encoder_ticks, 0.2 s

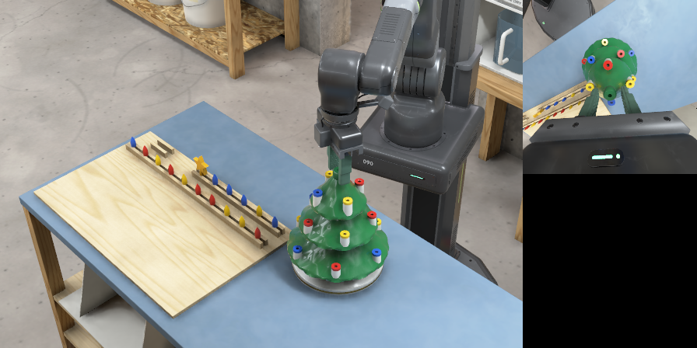R joints -11 28 72 0 80 52, 568 33 249, 0 0 -100, 66 75 0, 41. Torso joints 479. Base. Camera 1756 582 1298, -67 -41 -63, -49 87 -4
1922,2366,2863,2049,2963,2643,41,479,0,0,2048

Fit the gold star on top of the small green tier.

1926,2356,2839,2049,2997,2645,41,479,0,0,2048
